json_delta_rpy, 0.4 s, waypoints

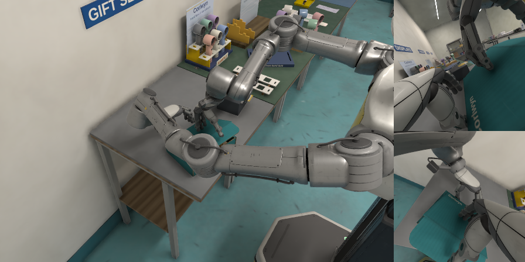R 561 139 155, -37 10 -92, 89 -23 -38, 98, tips 9 -6 133, 25 108 135, 7 108 135, -11 109 131. L 700 104 68, -25 -32 -91, 8 93 -35, 60, tips 12 -13 134, 25 -88 135, 7 -89 135, -12 -89 131. Base. Camera 151 820 963, 39 -58 -71, -83 -56 0

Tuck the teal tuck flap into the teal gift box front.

{"right": {"position": {"x": -10.3, "y": 2.0, "z": 4.8}, "rotation": {"roll": -0.2, "pitch": -1.0, "yaw": -0.1}, "thumb": {"thumb_x": -0.3, "thumb_y": -0.9, "thumb_z": 0.3}, "index": {"index_x": -0.1, "index_y": 0.0, "index_z": 0.0}, "middle": {"middle_x": 0.0, "middle_y": 0.2, "middle_z": 0.0}, "ring": {"ring_x": 0.0, "ring_y": 0.2, "ring_z": 0.0}}, "left": {"position": {"x": -0.3, "y": 0.2, "z": 0.1}, "thumb": {"thumb_x": 0.0, "thumb_y": -0.9, "thumb_z": 0.0}, "index": {"index_x": 0.0, "index_y": -0.2, "index_z": 0.0}, "ring": {"ring_x": 0.0, "ring_y": 0.5, "ring_z": -0.1}}, "base": {"forward": 0.0, "left": -0.1, "turn_left": 0.0}}
